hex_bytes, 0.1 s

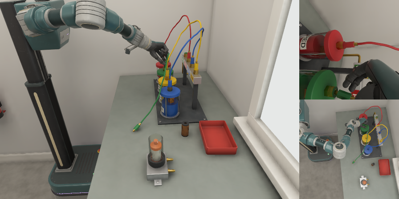R 66 368 1054, 60 77 -24, 41 -3 91, 21, tips 14 29 124, 24 64 125, 6 64 125, -10 40 64, -22 39 58. Base. Camera 1356, -2 49 87, 100 5 0

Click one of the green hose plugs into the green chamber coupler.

7FD7F6801800800800D128008008008007E68008007E7800800800800800800800800800800
